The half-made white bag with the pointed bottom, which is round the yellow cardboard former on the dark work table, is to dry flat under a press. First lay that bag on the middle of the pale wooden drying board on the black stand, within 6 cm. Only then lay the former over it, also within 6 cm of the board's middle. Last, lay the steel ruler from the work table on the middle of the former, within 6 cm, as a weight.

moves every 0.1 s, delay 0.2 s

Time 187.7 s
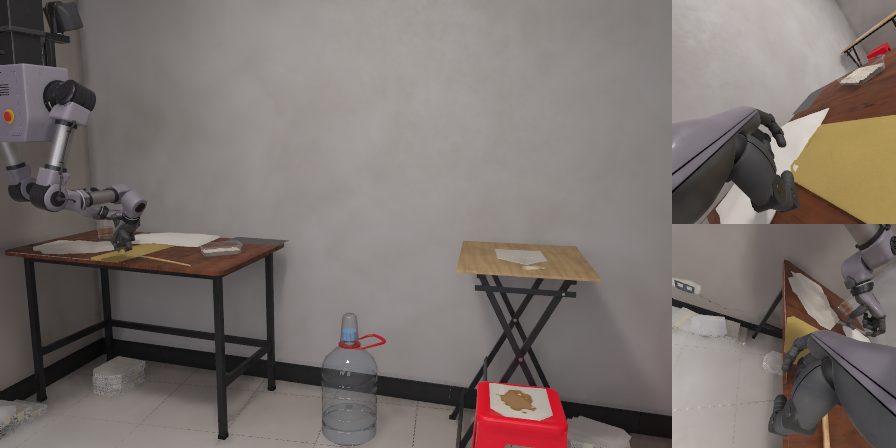C510 R291616781507600494427509568019t515522608i523570610m505543574r489540566l473538560e261552707 L266613874542588522421547460020t515477608i523429609m505457574r489460566l473462560e196555785

Li500500501
Lt513493503i501492504m500500505r500500501
Lt535476502i502472509m500489532r500501516l500501506
Lt546456490i505448500m500446550r499475547l499493527
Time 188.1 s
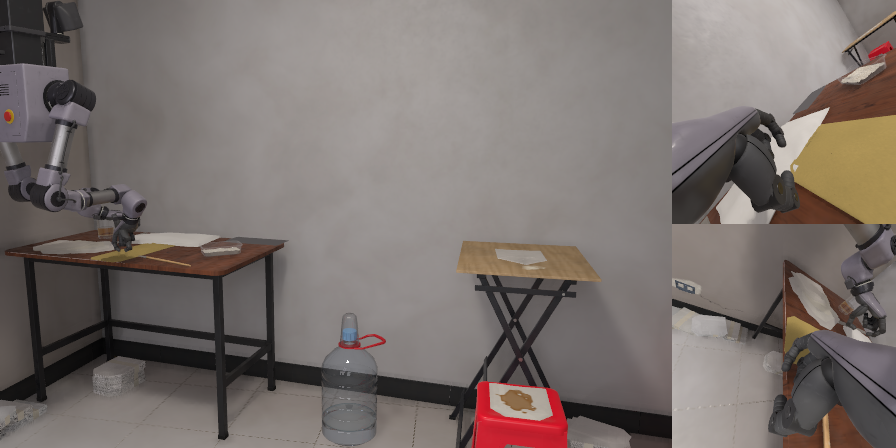C510 R291616781507600494427509568019t515522608i523570610m505543574r489540566l473538560e261553707 L266613874542588522422547459020t516477608i523429610m505457575r489460566l473462560e196555785

Lt535443474i505446488m500403527r494423546l492457543
Lt503442465i504462481m500406491r492403515l484422521
Lt491463476i502482486r493425481l484426494
Lt488483489i501495496m500489492r498476487l493467487
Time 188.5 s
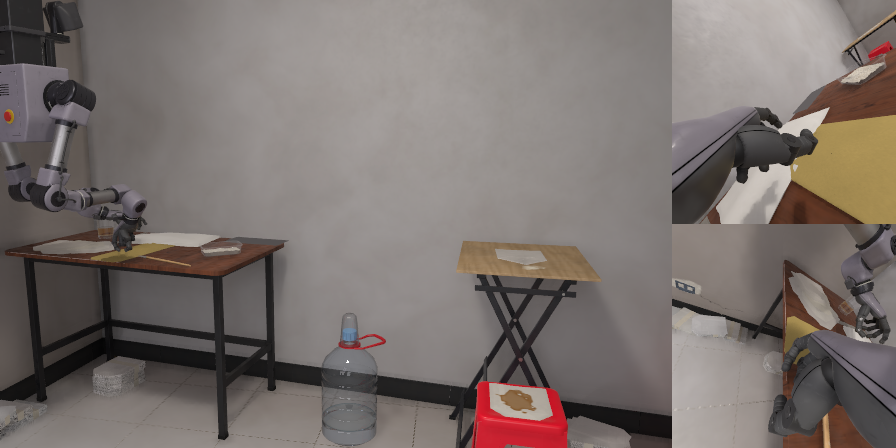C510 R291616781507600494427509568019t515522608i523570610m505543574r489540566l473538560e261553707 L266613874542588522422547459035t570424593i529370608m505379624r485408622l468437602e196555785

Lt495499501i499510510m500509507r500496496l498493494
Lt497513509i495540526m500544520r502519511l502507505
Lt490528512i493569526m500587501r506568511l508536513
Lt479539508i493576512m500588464r508592477l515571495
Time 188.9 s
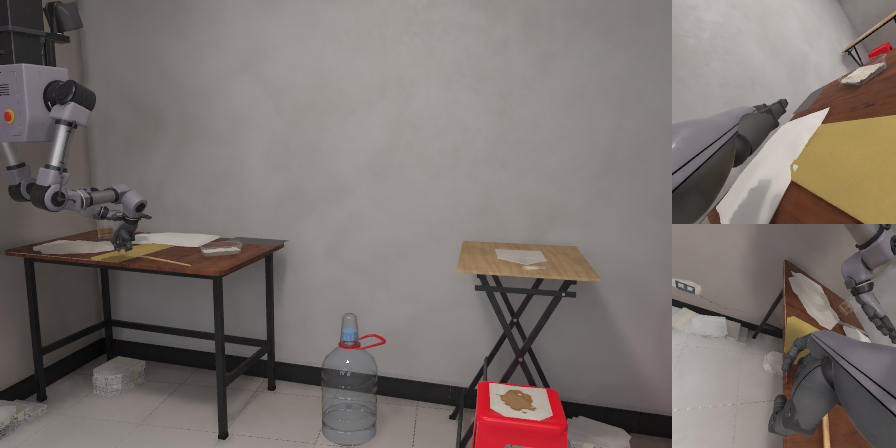C510 R291616781507600494427509568019t515522608i523570610m505543574r489540566l473538560e261553707 L266613874542588522422547459022t557400577i529367607m505359613r481363605l457384591e196555785

Lt468542497m500553454r505569453l513565467
Lt475531494i498521497r501526456l507535457
Lt488515495i500505499
Lt492503496i500502500m500501494r500500493l500501491
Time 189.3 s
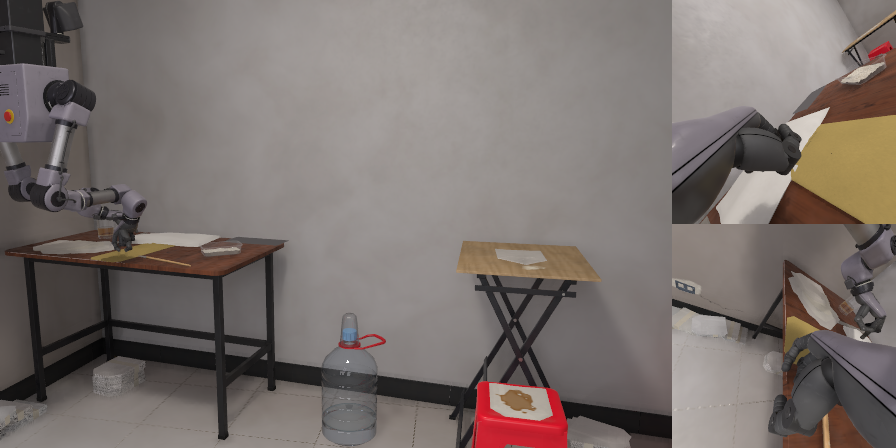C510 R291616781507600494427509568019t515522608i523570610m505543574r489540566l473538560e261553707 L266613874542588522422547459000t532445586i521450625m505455583r489459578l473460576e196555785

Lt497502498m500500495
Rt513507503i501507503m500500506r500500501 Li500503499
Rt535524502i503531508m500511531r500499515l500499506 Lt499501499
Rt546544490i505556499m500554550r499526547l499507528
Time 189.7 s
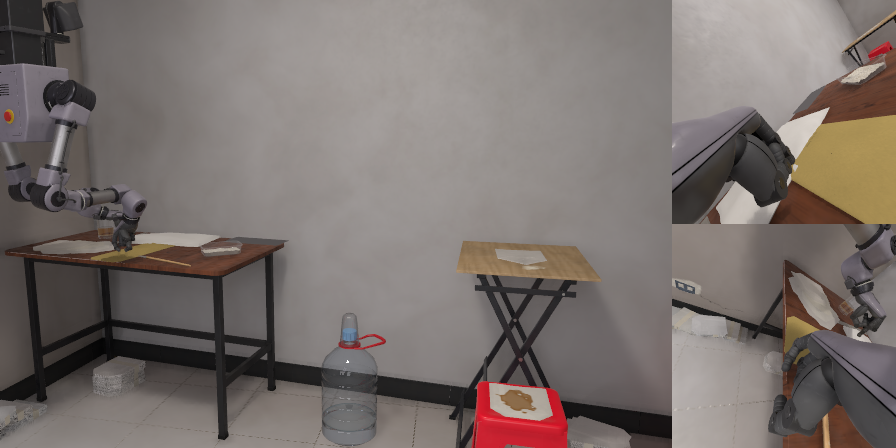C510 R291616781507600494427509568019t516523608i523571610m505543575r489540566l473538560e261553707 L266613874542588522422547459000t522455582i520452625m505456575r489460566l473462560e196555785

Rt535557474i506558485m500597527r494577546l492544543 Lt500500499
Rt503558465i504534484m500594491r492597515l484580520
Rt491537475i501511491r493571485l486569497
Ri501506494r497528483
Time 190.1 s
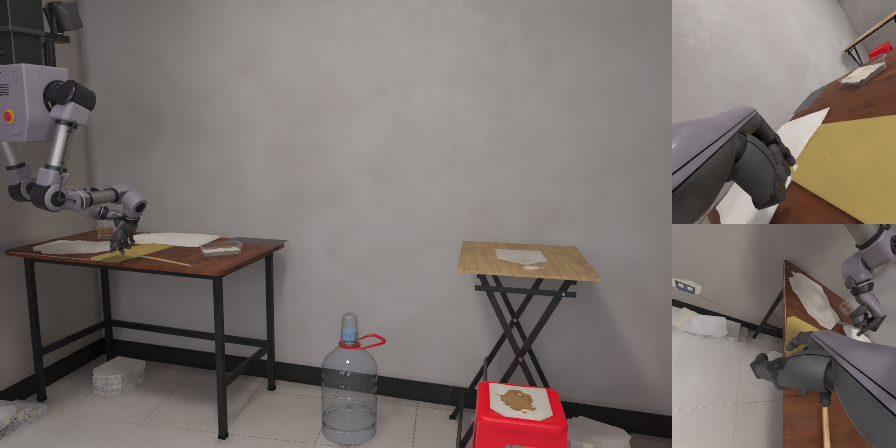C510 R291616781507600494427509568037t570576593i529634606m505621624r485592622l468564602e261553707 L266613874542588522422547459000t521456581i520453624m505456574r489460566l473462560e196555785

Rm500505495r499510491l498508493
Rt495503499r499506494l499506494 B501501499
Rt497502499i500501499 B504506493
Ri500501498 B511517482
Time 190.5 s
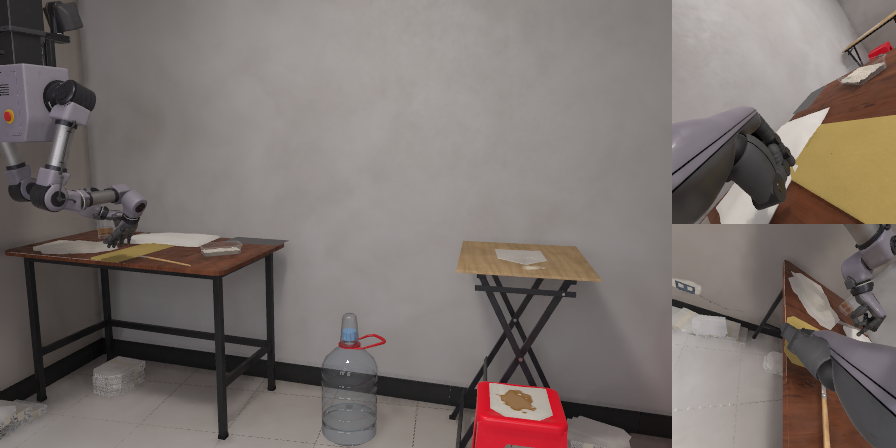C510 R291616781507600494427509568031t558602575i530643597m505653602r480642600l457618590e260553707 L266613874542588522422547459000t521456580i520453624m505456574r489460566l473462560e196555785

B519529470
Ri500501498 B526538459
Ri500501498 B530544452
R500500500500500500500 B533548447
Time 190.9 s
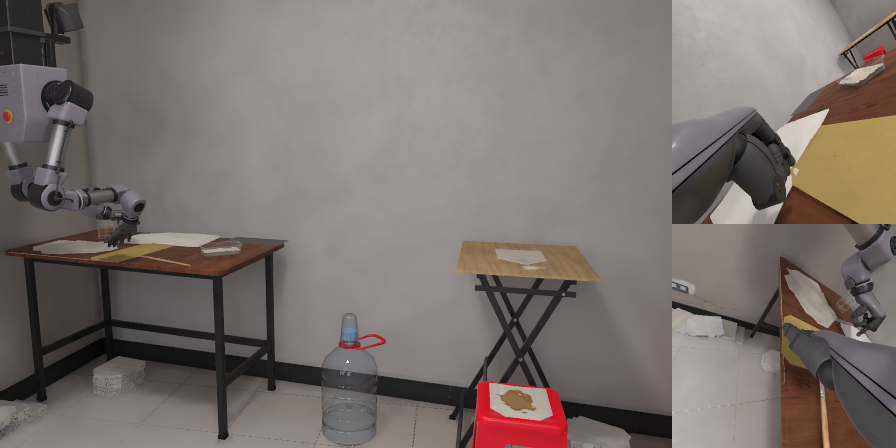C510 R288616785506600494432509573029t555604574i530642599m505654602r480645598l456622586e251553716 L269613880543588519419547465000t521456580i520453624m505456574r489460566l473462560e193555799

B533548447
B532547449
B528542454
B522533463
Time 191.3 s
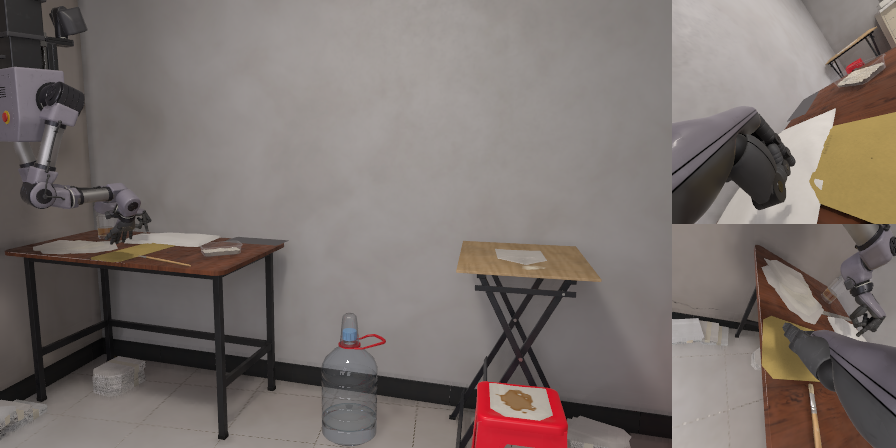C510 R282616798505600493444508583028t555604574i530641600m505654602r480645598l456622586e235552735 L279613894545588512415547478000t521456580i520453624m505456574r489460566l473462560e191555827

B515522475
B507510489
hold
hold
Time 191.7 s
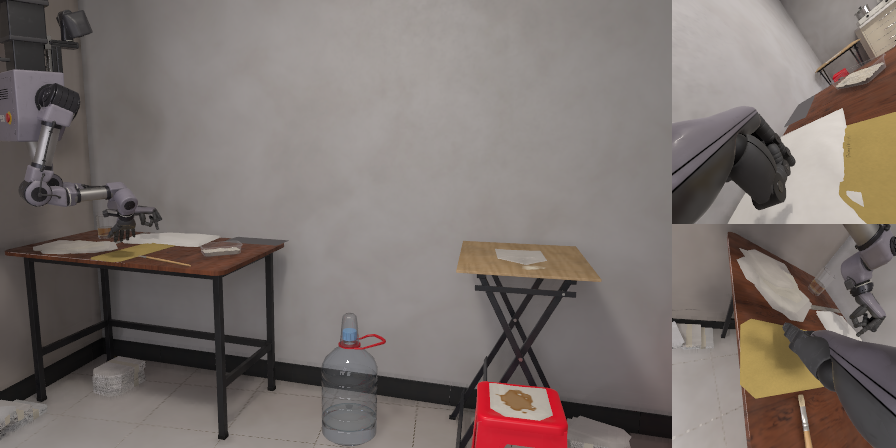C510 R280616806504600493453509588028t555604574i530641600m505654602r480645598l456622586e228552745 L286613902546588507413547487000t521456580i520453624m505456574r489460566l473462560e192555840

hold
hold
hold
hold
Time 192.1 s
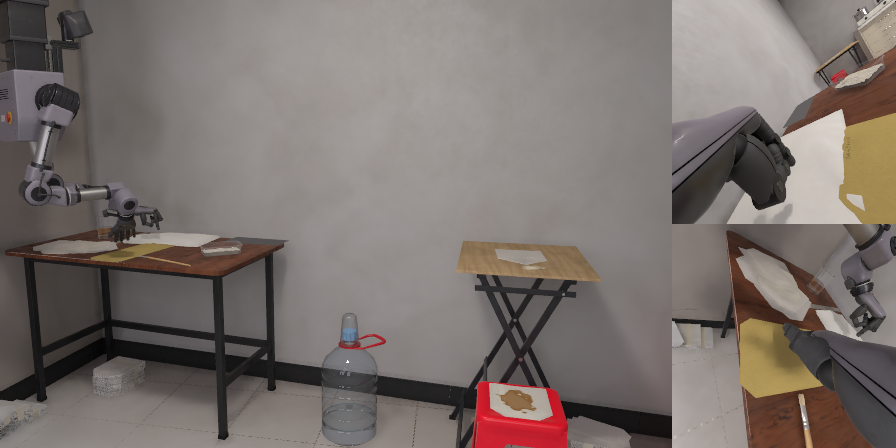C510 R280616805504600492453509588028t555604574i530641600m505654602r480645598l456622586e228552745 L286613901546588507413547486000t521456580i520453624m505456574r489460566l473462560e192555840

R499508498 L500507500
R498516496 L500514500
R497518494 L500516500
R497518494 L500515500
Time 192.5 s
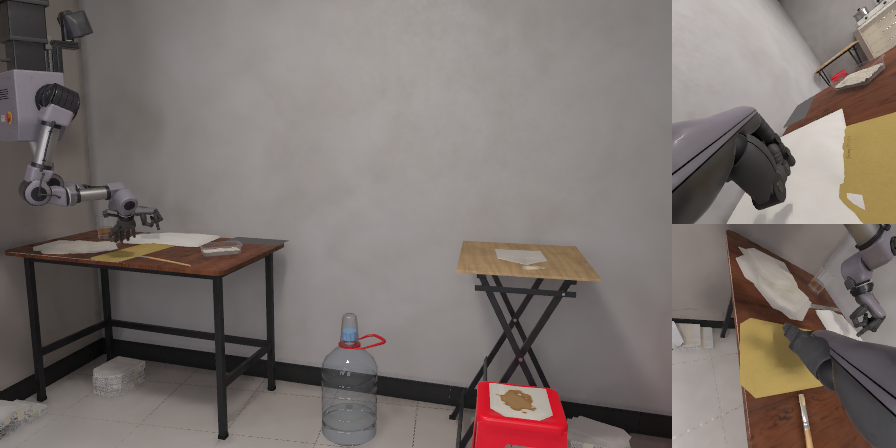C510 R280619805504600492452509588028t555604574i530641600m505654602r480645598l456622586e228552744 L286615901546588507413547486000t521456580i520453624m505456574r489460566l473462560e192555841

R498519495 L500515500
R498518495 L500516500
R498518497 L500515500
R499516498 L500512500
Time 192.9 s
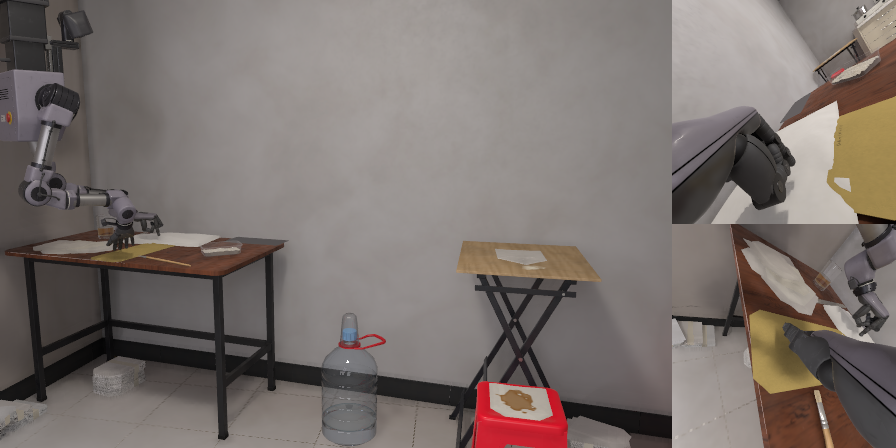C510 R279627803504600492453509588028t555604574i530641600m505654602r480645598l456622586e230553742 L286622901547588507413547486000t521456580i520453624m505456574r489460566l473462560e193554845

R500513499 L500510500
R500510500i500502497m500498502 L500507500
R500507500i500502498m500496504
Ri500501498m500496505 L499502501
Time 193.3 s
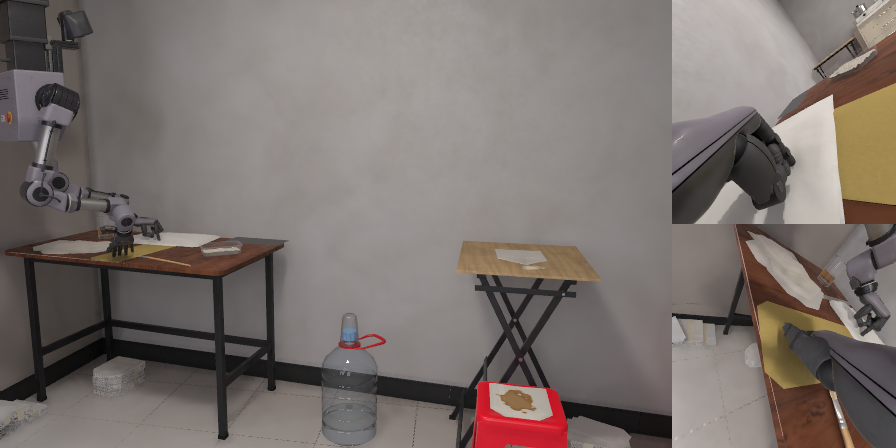C510 R279633802504600494452507588031t555604574i530642598m505657598r480645597l456622586e232553742 L286627901547588507413547486000t521456580i520454624m505456574r489460566l473462560e195553848

Ri500501498m500495507
Ri500501498m500494508
Rm500494507
Rm500492509
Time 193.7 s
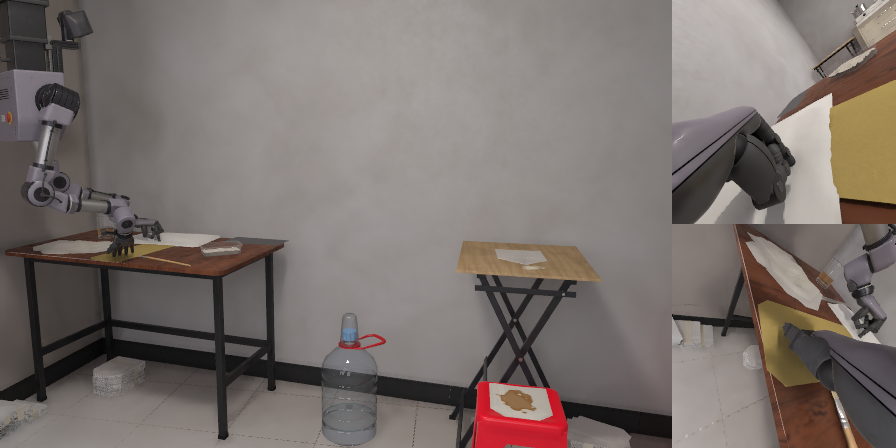C510 R279634802503600496452505588032t555604574i530643597m505658597r480646597l456622586e232553741 L286627902547588507413547486000t521456580i520453624m505456574r489460566l473462560e195553848

Ri500501497
Ri500501497r500498502
Ri500501497m500492510 Li500499500
Ri500502496m500491510 L499502500
Ri500503495m500490511 Li500498501
Ri500503493m500490511 Li500497501
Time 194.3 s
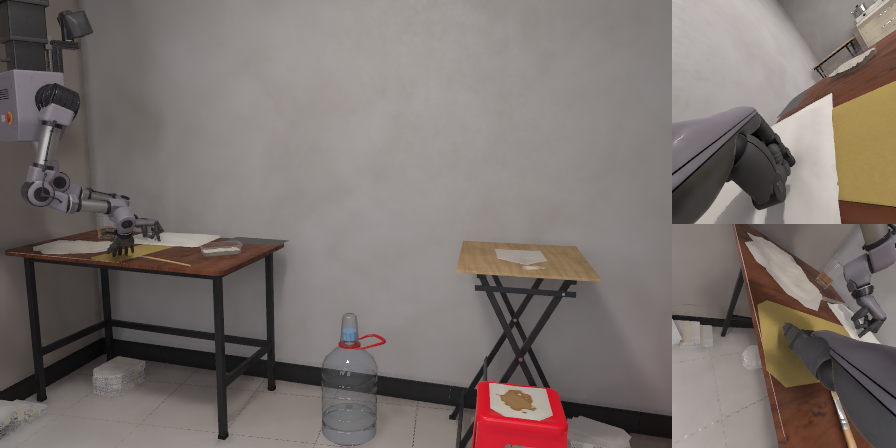C510 R279633802503600496452505588031t555604574i530643597m505657598r480645597l456622586e232553741 L287628902547588507413547486000t521456580i520454624m505456574r489460566l473462560e195553848

Ri501504493m500489512 Li500497501
Ri500500498
Ri500498503m500488513
hold
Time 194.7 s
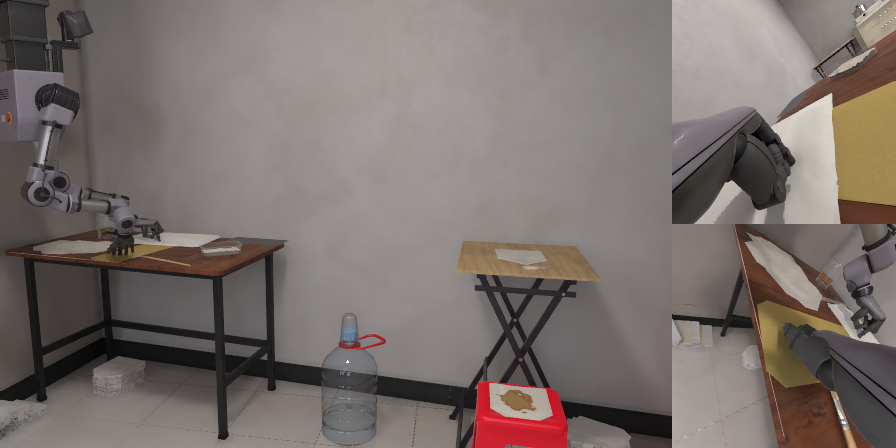C510 R279633803503600496452505588033t555604574i531647591m505656598r480645597l456622586e232553741 L286628902547588507413547486000t521456580i520453624m505456574r489460566l473462560e195553848

R499504497i500498504m500487514
R497504494m500486514
R496504490m500486515
R494504487i500499501m500485515
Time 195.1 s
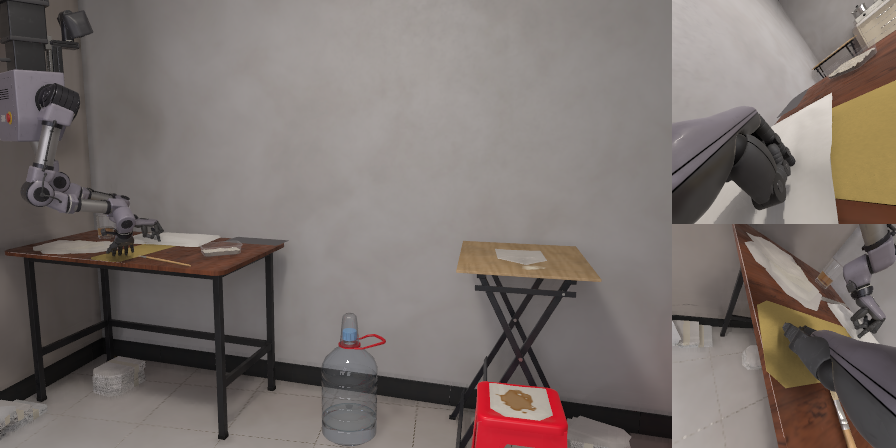C510 R278633802503600496453505588031t555604574i530644596m505656599r480644598l456622586e232553741 L286628902547588507413547486000t521456580i520453624m505456574r489460566l473462560e195553848

R493504485m500485516
R493504485m500484516
R493504486m500484516r500501500 Li500497501
R493504486m500485515
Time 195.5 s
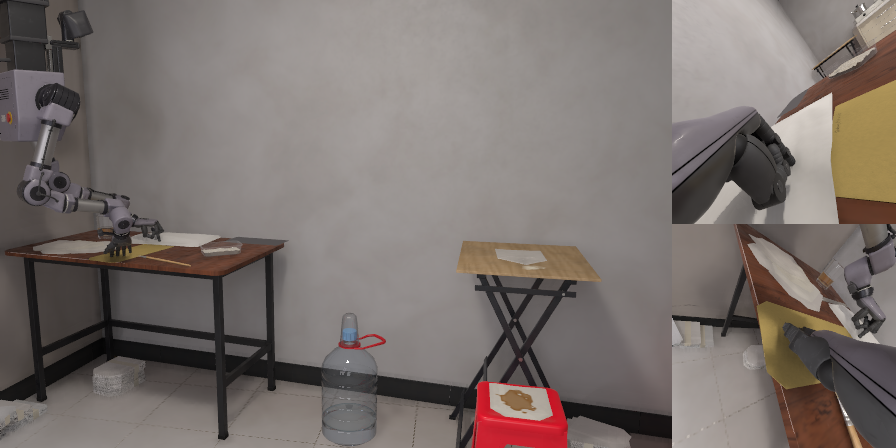C510 R277633799503600496453505588030t555604574i530643597m505655600r480644598l456622586e230552737 L286628902547588507413547486000t521456580i520453624m505456574r489460566l473462560e195553848

R493505486m500484515
R493505486r500501498 Li500498500
R493504486m500484515
R493504485m500483516r500500499
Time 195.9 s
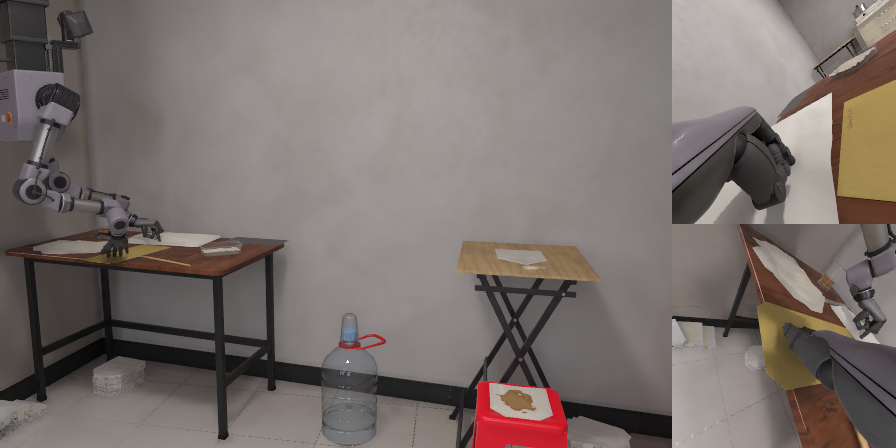C510 R275633795503600496454505588030t555604574i530643597m505654601r480645598l456622586e228550733 L286628902547588507413547486000t521456580i520452625m505456574r489460566l473462560e195553848

R493505485r500499501 Li500497501
R493505486 Li500496501
R493505486
R493505485
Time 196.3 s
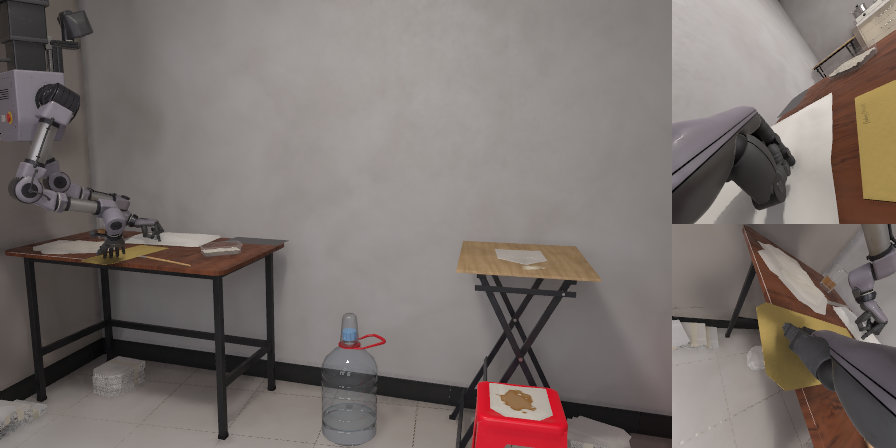C510 R273633791503600496454505588030t555604574i530643597m505654601r480645597l456622586e227549729 L287628902547588507413547486000t521456580i520453625m505456574r489460566l473462560e195553848

R493505486m500483515
R494505489 Li500496501
hold
R498505494 Li500495501
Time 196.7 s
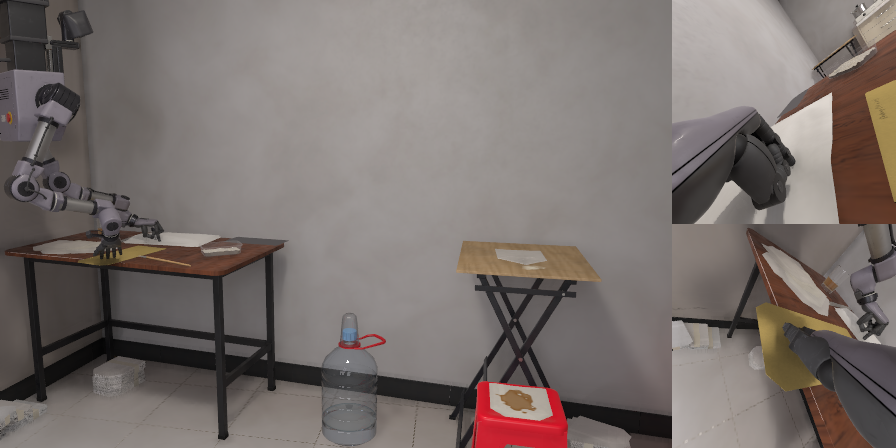C510 R271633787503600497454504589029t555604574i530643597m505653602r480644598l456622586e226547726 L287628902547588507413547486000t521456580i520453624m505456574r489460566l473462560e195553848

hold
Li500495501
R498503495 L499500498i500494501
R498494495 L499491498
R499483496 L499481498
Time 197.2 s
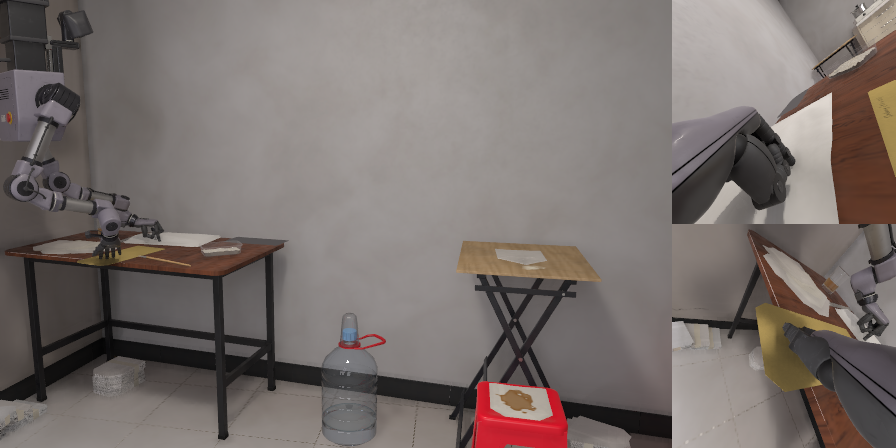C510 R271633787503600497453504588029t555604574i530643597m505652603r480644598l456622586e226547726 L286627902547588507413547486000t521456580i520452625m505456574r489460566l473462560e195553848

R501477496m500487511 L499476496i500499500
R503475496m500497502 L499475494i500501500
R506476494m500508494 L498476492i500499500
R508477492m500511491 L497476490i500499500
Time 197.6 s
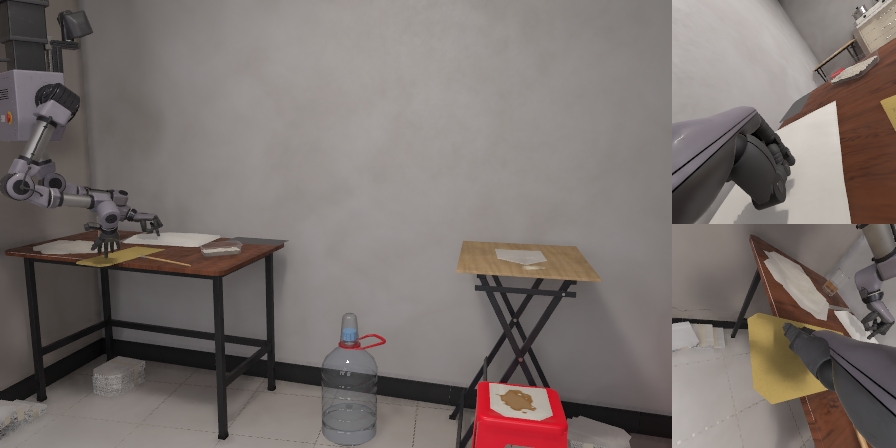C510 R271624785504600493453508588021t555604574i530643597m505637617r480644598l456622586e223545724 L286618900546588507413547486000t521456580i520453624m505456574r489460566l473462560e192555841

R508477491m500510491 L497477490
R508479491m500509491 L497479491i500502499
R505487495m500506494 L498487495i500503499
L499496498
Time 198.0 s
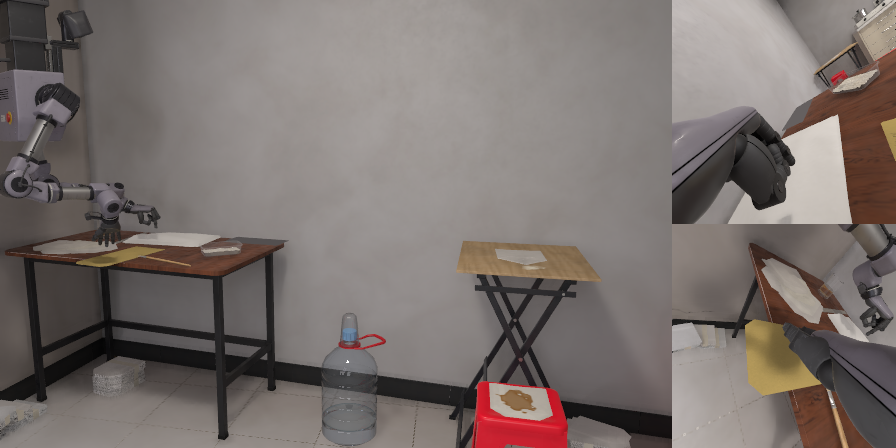C510 R274613782505600493453509588028t555604574i530643597m505650605r480644598l456622586e227543716 L284608896546588507413547486000t521456580i520453624m505456574r489460566l473462560e190555833

R499500501
Li500500501
hold
Li500498501
